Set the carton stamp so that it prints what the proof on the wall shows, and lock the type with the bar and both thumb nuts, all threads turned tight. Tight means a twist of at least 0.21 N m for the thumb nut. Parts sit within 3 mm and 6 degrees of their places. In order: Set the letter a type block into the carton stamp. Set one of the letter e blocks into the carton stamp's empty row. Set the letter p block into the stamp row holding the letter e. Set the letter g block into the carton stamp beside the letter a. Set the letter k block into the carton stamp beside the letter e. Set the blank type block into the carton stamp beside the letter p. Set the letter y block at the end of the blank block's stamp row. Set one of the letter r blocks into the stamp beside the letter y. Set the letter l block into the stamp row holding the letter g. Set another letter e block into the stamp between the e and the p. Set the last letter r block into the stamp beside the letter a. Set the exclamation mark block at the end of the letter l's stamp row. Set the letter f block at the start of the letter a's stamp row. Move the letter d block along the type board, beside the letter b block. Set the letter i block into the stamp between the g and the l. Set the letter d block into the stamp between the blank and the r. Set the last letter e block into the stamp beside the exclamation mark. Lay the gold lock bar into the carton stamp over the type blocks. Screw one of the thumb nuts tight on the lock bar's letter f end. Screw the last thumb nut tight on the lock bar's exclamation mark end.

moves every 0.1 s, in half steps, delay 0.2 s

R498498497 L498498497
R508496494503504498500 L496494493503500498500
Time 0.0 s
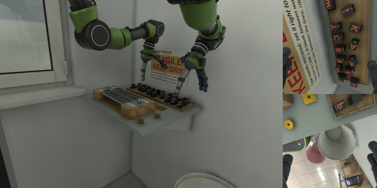C518 R551545412500600500588500547126t500425646i512574647m488574647e522467350 L518541482532588536419545461126t500575645i512426647m488426647e454497408

R523496491505510494500 L494488487505500494500
R551492482510524486500 L483474468513500487500
R577484472514540478500 L467460445517500479500
R591476455518554476500 L450452416521500474500
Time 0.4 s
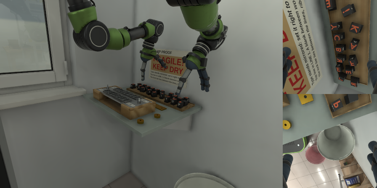C518 R555545412503600502591496542126t500425646i512574647m488574647e522469347 L517540481535586538421549463126t500575645i512426647m488426647e451499405

R589468442518560476500 L436450391518502473500
R575464432517560479500 L425458375513504477500
R557462430512558482500 L420466368508504483500
R538464431511554488500 L418478369502504489500
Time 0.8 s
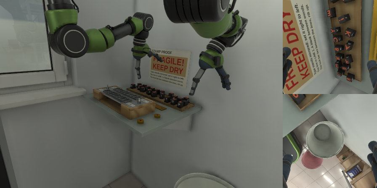C518 R571540404519598508598480508126t500425646i512574647m488574647e522480334 L508531464547575547429564470126t500575645i512426647m488426647e433503386

R524464433509552492500 L418486369496506493500
R513466431507550496500 L417494370492508498500
R505466429505548497500 L417500370489510502500
R497466427504548499500 L415508371486512507500
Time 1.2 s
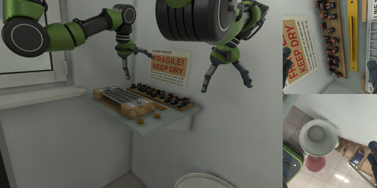C518 R577534392527596506594475476126t500425646i512574647m488574647e518488323 L493528441553573545432567471126t500575645i512426647m488426647e412500369

R491466426504548502500 L412516374483512511500
R488466426503550505500 L410526378483514514500
R487466424504552507500 L409536383481516515500
R488464421506556508500 L409548390481518518500
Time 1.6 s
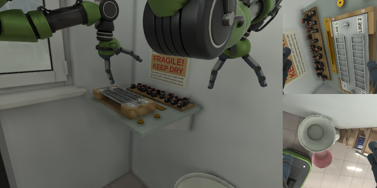C518 R576528379528596501583477449126t500425646i512574647m488574647e513494314 L479531418551579534426561471126t500575645i512426647m488426647e391491359

R490462417508558509500 L409560398481520522500
R494460412511562509500 L412574405482522524500
R499458409514566510500 L416590415484524526500
R504454410518568509500 L425600428486524522500
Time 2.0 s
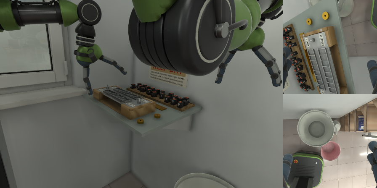C518 R575522365522597497561484422126t500425646i512574647m488574647e509497306 L463541400544588520416548474126t500575645i512426647m488426647e373480361

R511454413520568508500 L439604442489524520500
R513460426518558505500 L458592459492520513500
R512470443514544503500 L475572474496516508500
R509480467508526502500 L487544485498510504500
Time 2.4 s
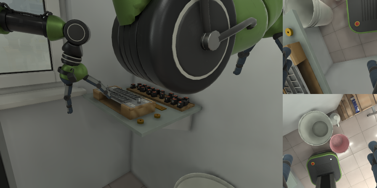C518 R576514350516599500526496403126t500425646i512574647m488574647e504500298 L451559389535593508408536483126t500575645i512426647m488426647e366477374

R503490483
R501496494
R499498498500502500500
L499500498
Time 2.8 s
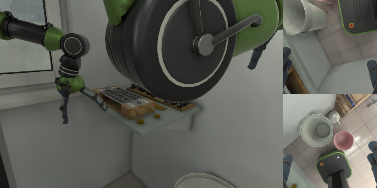C518 R577512346515599502514500401126t500425646i512574647m488574647e504500296 L450565387534594505407534487126t500575645i512426647m488426647e366478378

hold
hold
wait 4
B500501501
B502504508
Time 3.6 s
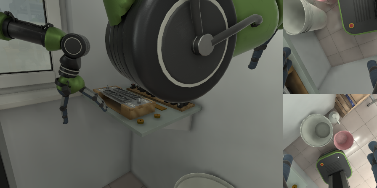C518 R577512346515599502514500401126t500425646i512574647m488574647e503500296 L450565387534594505407534487126t500575645i512426647m488426647e366478378

B505509519
R498498501 L499500503 B508515532
B510522544
B512527555
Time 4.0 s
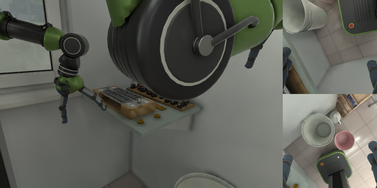C518 R576512353515599503517501402126t500425646i512574647m488574647e505500304 L448564389534594507407534484126t500575645i512426647m488426647e364478378

B514532564
B515535571
B516537575
B516537577
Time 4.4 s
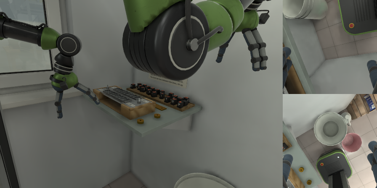C518 R569512390514599506534500406126t500425646i512574647m488574647e506500330 L436565404532594512412534468126t500575645i512426647m488426647e354478377

B516537577
B515536574
B515534569
B513531562
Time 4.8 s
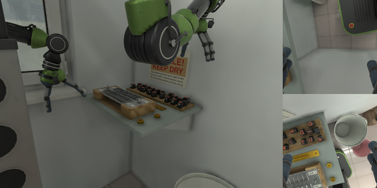C518 R549512435513599508554500416126t500425646i512574647m488574647e502500363 L416565418528594519421534449126t500575645i512426647m488426647e342478374

B512526554
B509521543
B507515531
B504508518
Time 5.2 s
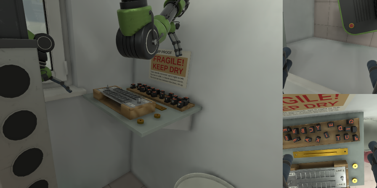C518 R525512466512599510568500427126t500425646i512574647m488574647e493500385 L398565427525594524432534436126t500575645i512426647m488426647e335478370

hold
hold
hold
hold
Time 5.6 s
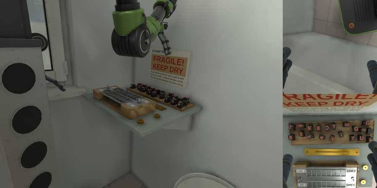C518 R519511474511599511572500430126t500425646i512574647m488574647e491500389 L393565428524594525435534433126t500575645i512426647m488426647e333478369

hold
hold
R493524504502484499500t500506500i500494500m500494500
R491552508502466496500t500512500i500488500m500488500
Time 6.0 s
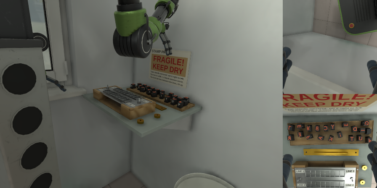C518 R520512473511599511572500430126t500425646i512574647m488574647e492500389 L394565427524594525434534433126t500575645i512426647m488426647e333478369

R487588513504442495500i500489500m500489500
R484612518504424495500t500511499i500490499m500490499
R481628522505414494500t500511500i500489500m500489500
R478634525507410496500t500511500i500489500m500489500
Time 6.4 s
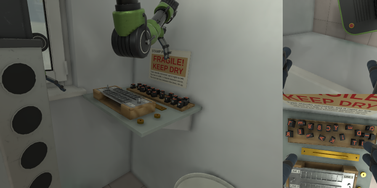C518 R518522475510598515586499448109t500436646i512562647m488562647e491501388 L394565427524594525434534433126t500575645i512426647m488426647e333478369

R479634526509410496500t500512500i500488500m500488500
R481628525509412496500t500511500i500489500m500489500
R485608520509426499500t500511500i500489500m500489500
R487582516507442500500t500512500i500488500m500488500
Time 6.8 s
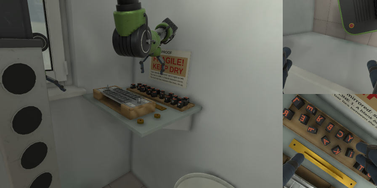C518 R514545480503597522600497499082t500450646i512549647m488549647e492500392 L394565428524594525434534433126t500575645i512426647m488426647e333478369

R491548508504466499500t500512500i500488500m500488500
R495522503502484499500t500512500i500488500m500488500
Rt500512500i500488500m500488500
Rt500512500i500488500m500488500
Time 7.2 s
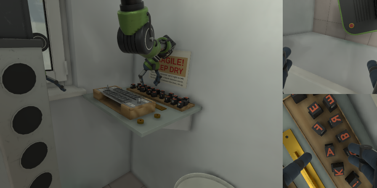C518 R512559483496597525595496531055t500463646i512536647m488536647e494498396 L394565428524594525434534433126t500575645i512426647m488426647e333478369

Rt500507499i500495499m500495499
R501498497t500503500i500497500m500497500
Rt500506498i500495499m500495499
R501498497t500513496i500489498m500489498
